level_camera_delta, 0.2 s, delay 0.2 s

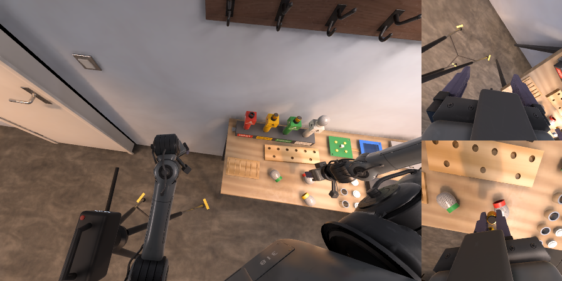R 484 857 161, -3 99 15, 97 -1 25, 21. L -150 725 206, -6 99 10, 85 0 53, 94. Base. Camera 966, 0 93 36, 100 0 0

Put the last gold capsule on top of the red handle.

R432467568500500500494 L500500500 B500500500
